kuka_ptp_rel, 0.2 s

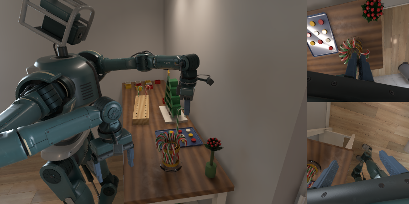R joints 112 90 -108 134 -87 93 -86, 301 -345 240, 0 0 -100, -77 -64 0, 96. L joints 96 -8 -83 45 -91 99 -139, 547 -60 302, 0 0 -100, -21 -98 0, 8. Torso joints 475. Base. Camera 458 -819 679, -6 91 -40, 100 6 -3

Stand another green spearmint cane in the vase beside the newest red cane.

L: PTP_REL {A1 -0.42, A2 -1.91, A3 -0.23, A4 -3.40, A5 -0.09, A6 -0.40, A7 -4.47}
L: GRIP(5.4)
